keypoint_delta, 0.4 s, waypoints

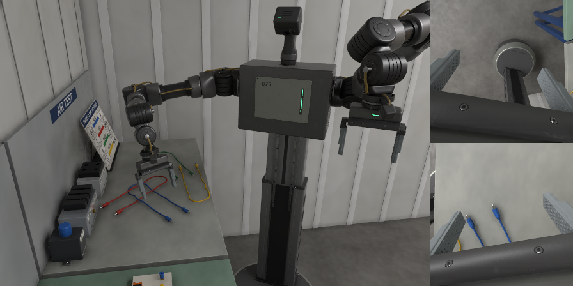R -207 626 1079, 21 96 -19, -83 7 -56, 110. L 378 338 758, 0 100 0, -92 0 38, 110. Base. Camera 1710, 0 38 93, 100 0 0

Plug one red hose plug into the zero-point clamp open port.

R463535552498501449455511590 L500500500 B500500500
